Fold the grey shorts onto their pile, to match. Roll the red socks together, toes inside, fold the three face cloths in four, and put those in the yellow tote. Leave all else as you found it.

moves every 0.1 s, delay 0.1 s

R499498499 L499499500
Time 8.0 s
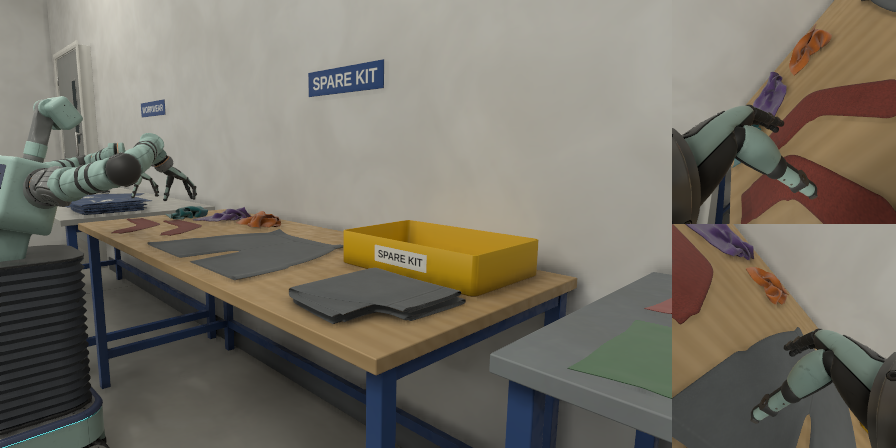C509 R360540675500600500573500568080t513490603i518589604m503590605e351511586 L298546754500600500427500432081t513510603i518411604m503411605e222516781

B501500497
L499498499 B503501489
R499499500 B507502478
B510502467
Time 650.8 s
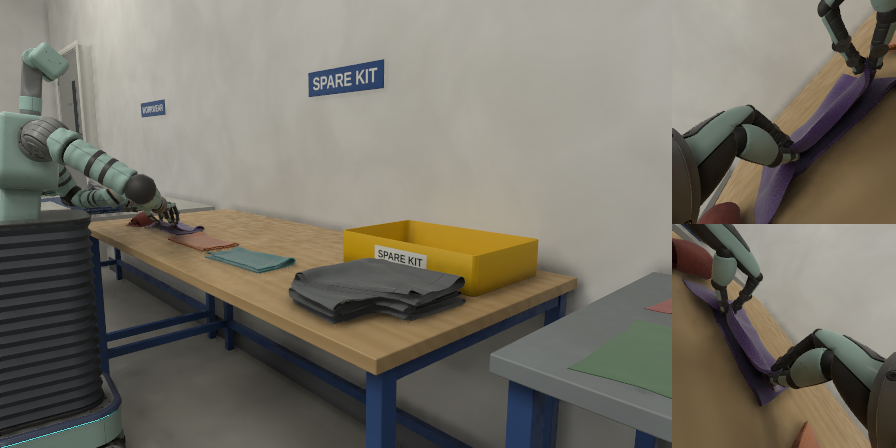C509 R338569720514588545526452584000t512530606i518543606m503543608e351527612 L315571745539587530432549446000t513470605i516457606m505459607e219547759

R498499495502504499500 L495497497503500497500
hold
hold
L499499500
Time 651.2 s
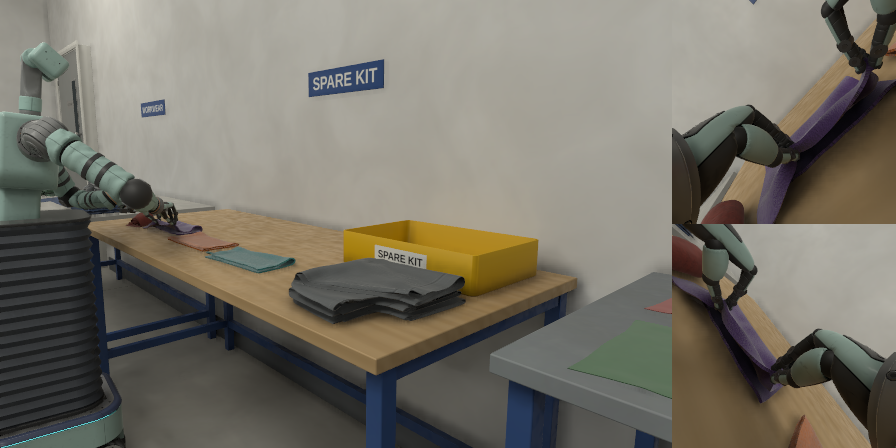C509 R338569718517587547530450581000t510535605i518543606m504536604e349531610 L314570744542585533433553448000t513470605i516457606m505458607e217548758

hold
hold
L497499498
L495499497
L495499497
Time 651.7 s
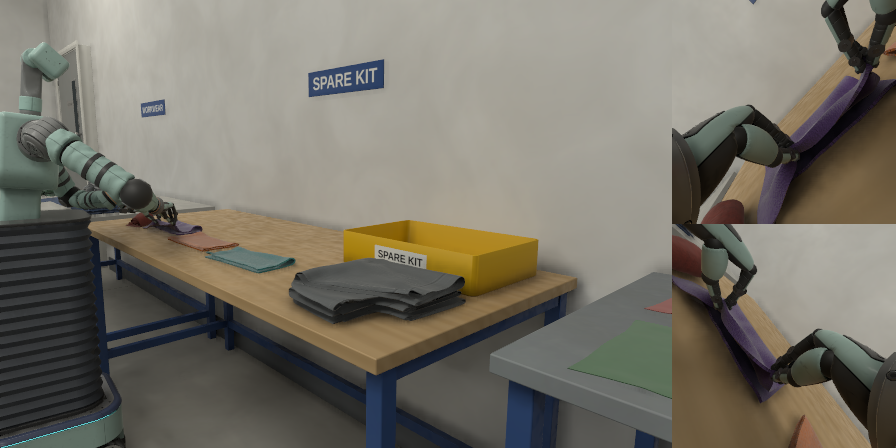C509 R338569718517587547530450582000t511535605i519543606m504536604e349531610 L314570744542585533433553448000t513470605i516457606m505458607e216548758

L495499497
hold
hold
hold
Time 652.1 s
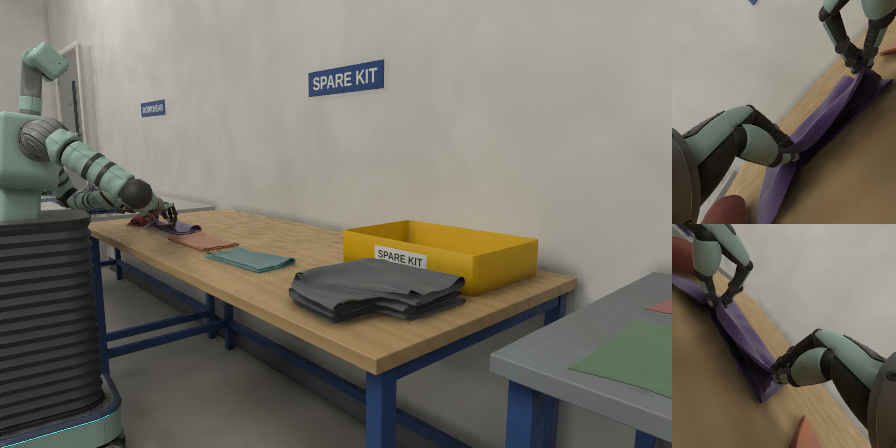C509 R337569718517587547529450582000t511536605i519543606m504536604e349531610 L312570743542585533433553448000t513470605i516457606m505458607e215548758

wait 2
L498498500t502479491i501511495m499507495
Lt501494496i502498499m498495498
L498497499t500511499i501483500m498484499
L498497499t499518500i500479500m499476500
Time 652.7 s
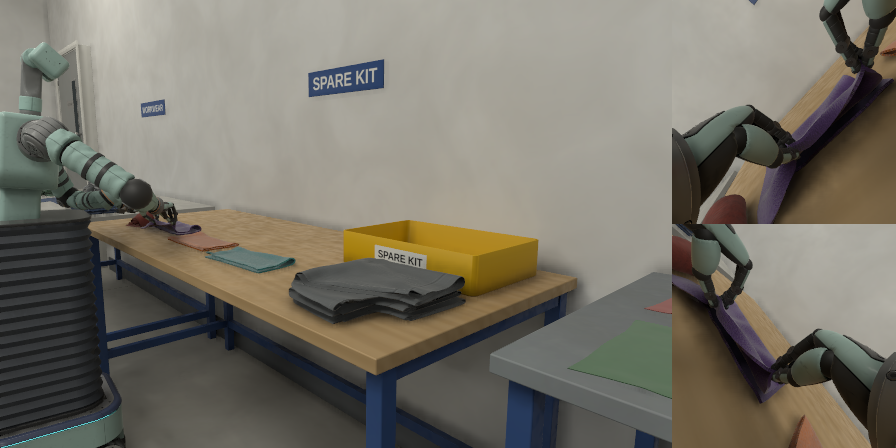C509 R337569718517587547529450582000t511536605i519543606m504536604e349531610 L312570743542585533433553448000t514469605i519456606m504457606e215548758

L498497499t498521500i499478499m500481500
L499497499t499511500i499489499
L499497499
L499497499i500501500
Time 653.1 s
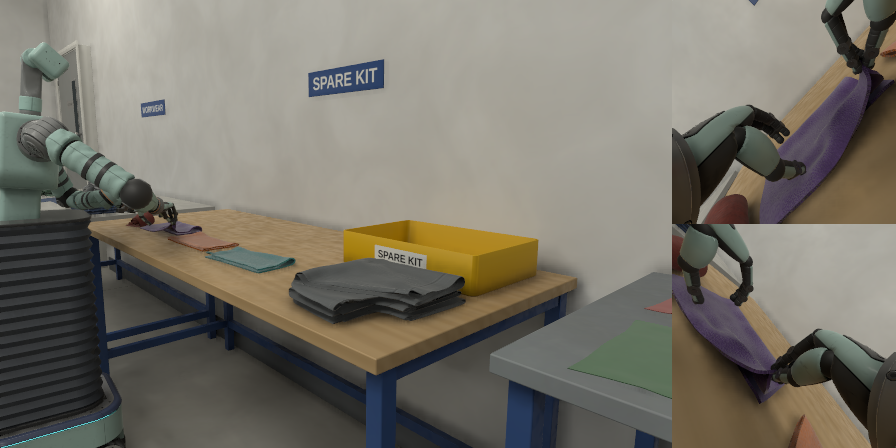C509 R338569718517587547529450582000t511536605i519543606m504536604e349531610 L311569743542585533433553448041t512488604i518433605m503435605e215548758

L498497500
L498497500
hold
hold
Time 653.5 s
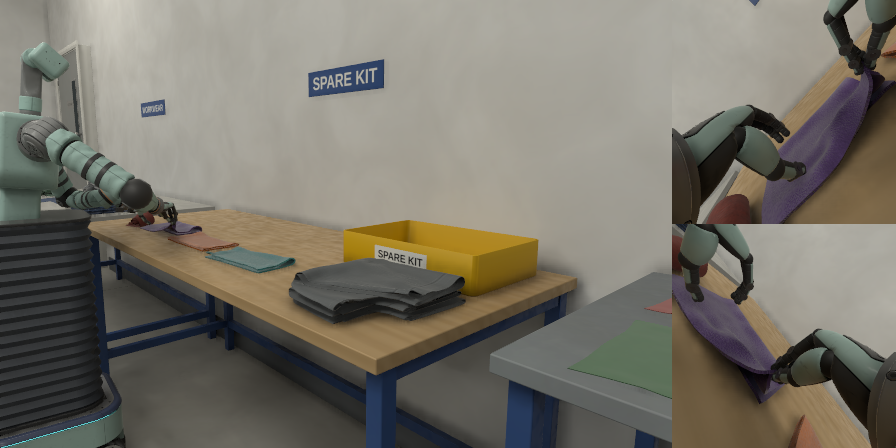C509 R338569718517587547529450582000t511536605i519543606m504536604e349531610 L311569743542585533433553448041t512488604i518434605m503434605e214548758

L496498501500502501500e498493508
L492498503499504501500
L487498506498506502500
L484498509498508502500
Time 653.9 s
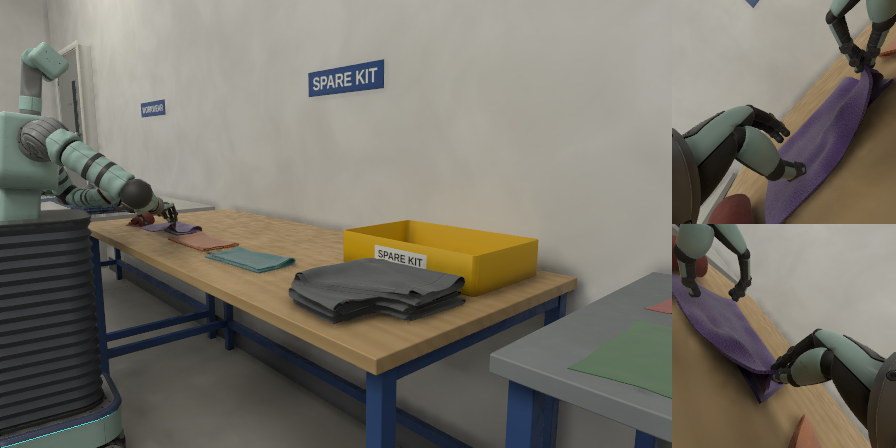C509 R338569718517587547529450582000t511536605i519543606m504536604e349530610 L309569744542586530431552450041t512488604i518434605m503434605e213545761

L483497510499509502500
L483497509499509503500
L486497507498508503500
L490498505499505501500e491479513
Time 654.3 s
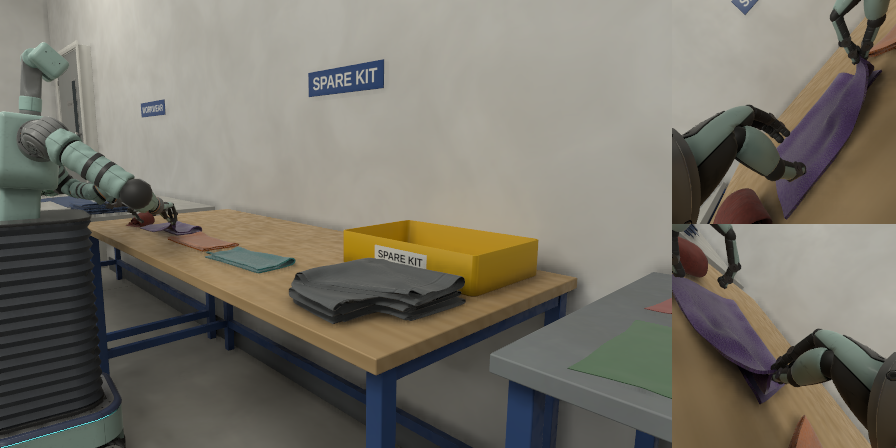C509 R337569718517587547529450582000t511536605i519543606m504536604e349530610 L301568748542588523423548459041t512488604i518434605m503434605e204535769

L495498502500502500500e497488507
Le499497502
hold
hold
L497500503499499503500t500502500i500497500m500497500
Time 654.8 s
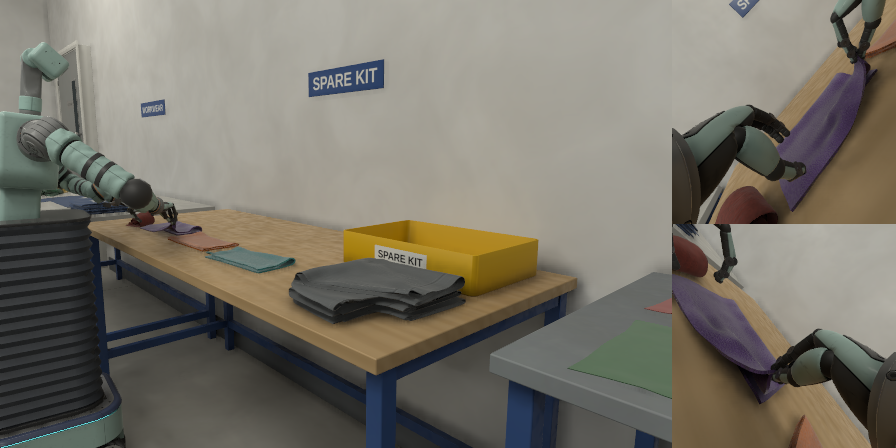C509 R338569718517587547529450582000t511536605i519543606m504536604e349530610 L300568749542588521421547461041t512488604i518434605m503434605e201529772

L494501506497498505500t500504500i500496500m500496500
L492501508496497507500
L491503510495496510500
L492504510494496511500
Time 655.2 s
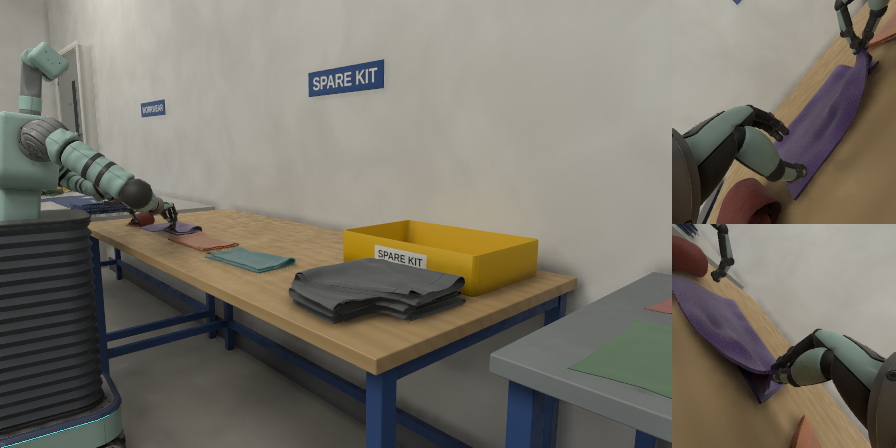C509 R338569718517587547529450582000t511536605i519543606m504536604e349530610 L297569751536592519419540457047t512491604i518431605m503431605e201527773

L494505509494496511500
L497506507494496511500
L499507505494496511500
L500508504494496510500
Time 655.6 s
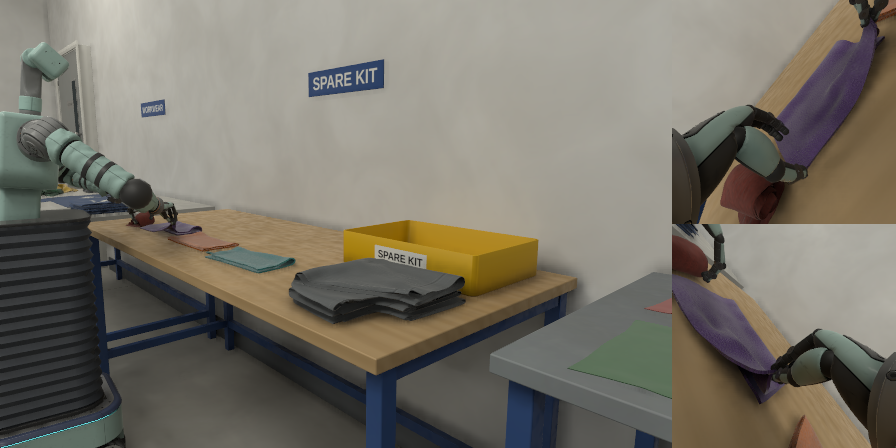C509 R338569718517587547529450582000t511536605i519543606m504536604e349530610 L294572755519597512417522449049t512492604i518430605m503430605e202523776

L501508504494497509500
L501507502496498506500
L500506501499499503500
L499505500500500501500
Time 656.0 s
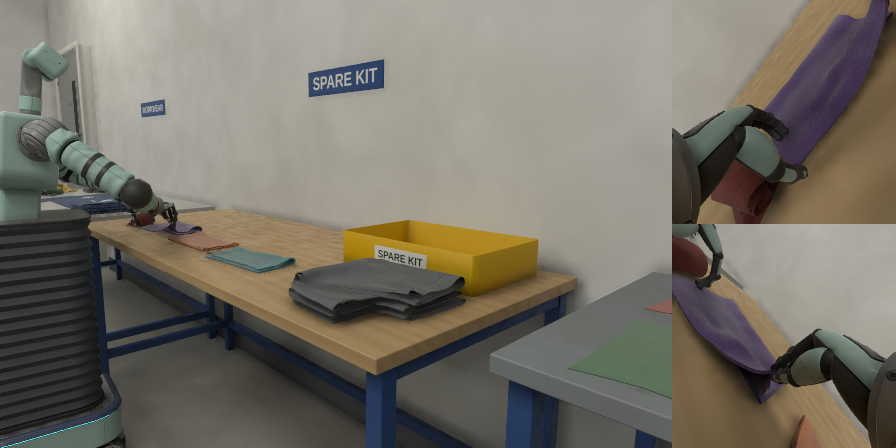C509 R338569719517587547529450582000t511536605i519543606m504536604e349530610 L294576757506600504417507444049t512492604i518430605m503430605e207523777

L499503499
L499502499
hold
hold
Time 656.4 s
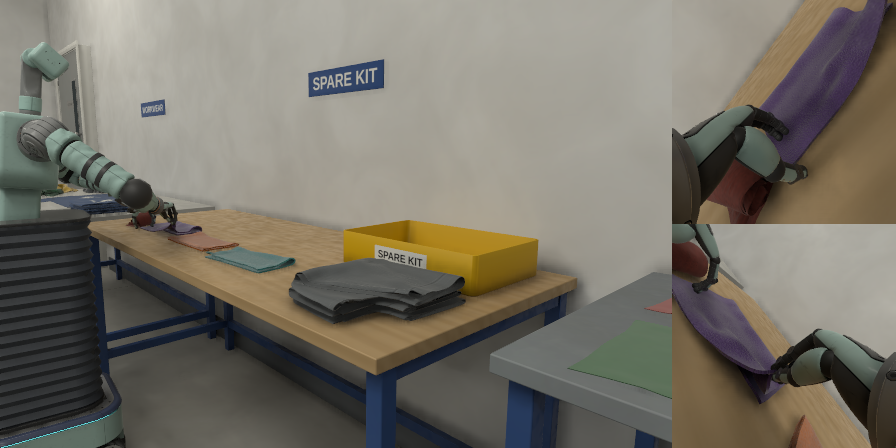C509 R337569718517587547529450582000t511536605i519543606m504536604e349530610 L294578757505600504417506444049t512492604i518430605m503430605e207524776

L500500499t500496500i500503500m500503500
L501500500t500494500i500505500m500505500
L502500501i500505500e504498502
L502499501t500495500i500505500m500505500
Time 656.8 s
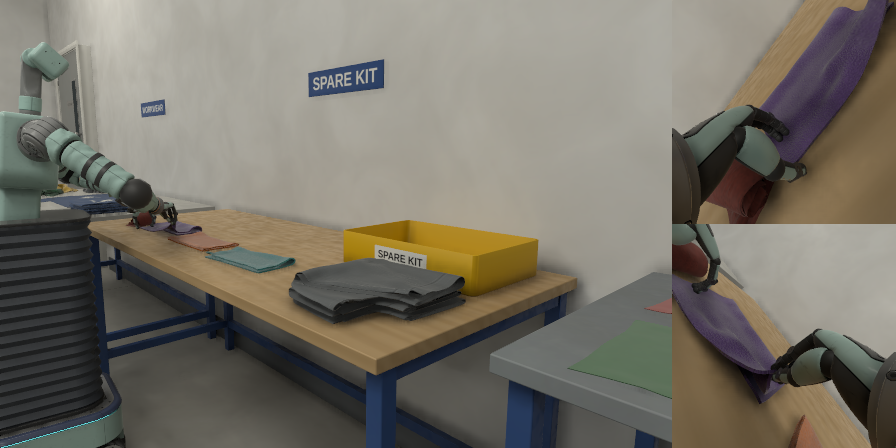C509 R338569718517587547529450582000t511536605i519543606m504536604e349530610 L295579757505600504417507444043t512488604i518432605m503433605e207524776

L502499501t500496500i500505500m500505500
L502499501t500496500i500505500m500505500
L502499501t500496500i500504500m500504500
L502499501t500496500i500505500m500504500
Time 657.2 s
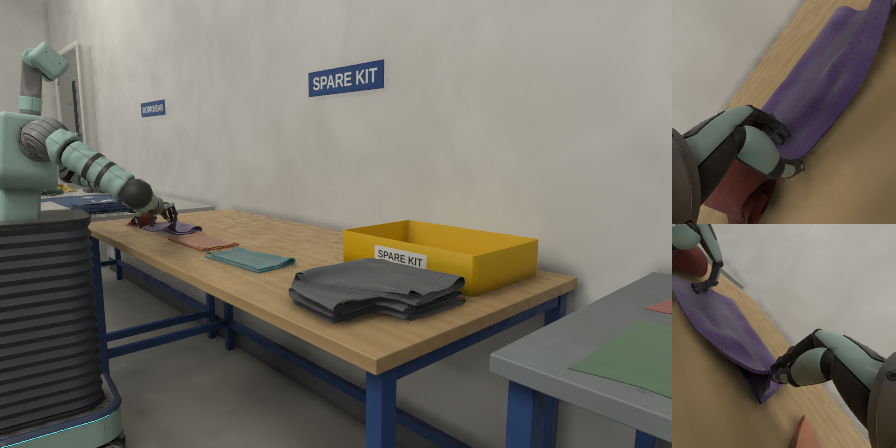C509 R338569718517587547529450582000t511536605i519543606m504536604e349531610 L296578758505600504417506444033t512483604i518437605m504439605e208523777

L503499501t500496500m500504500
L503499501t500496500i500504500m500504500
L502499501t500496500i500504500m500504500
L502499501t500495500i500504501m500504501
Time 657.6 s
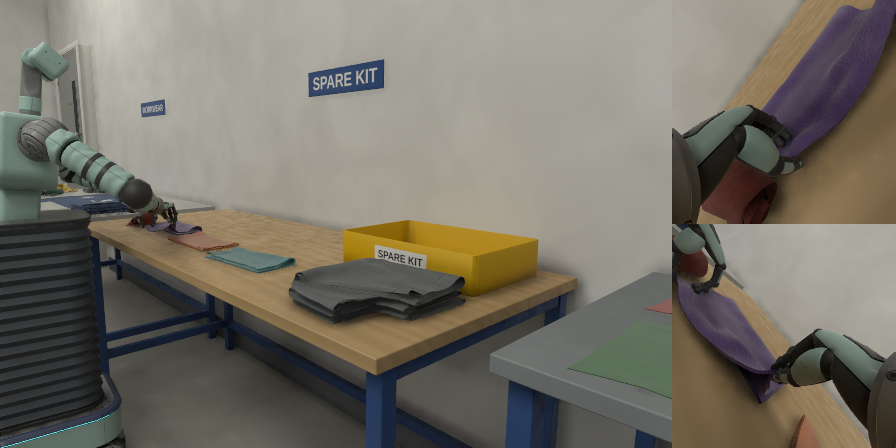C509 R338569718517587547529450582000t511536605i519543606m504536604e349531610 L297578759505600504417506444025t513480605i518442605m504443605e209523777

L502499501t500495500i500504501m500504501
L502499501t500495500i500505500m500504500
L502499501t500495500i500506500m500505500
L502500501t500495500i500506500m500505500
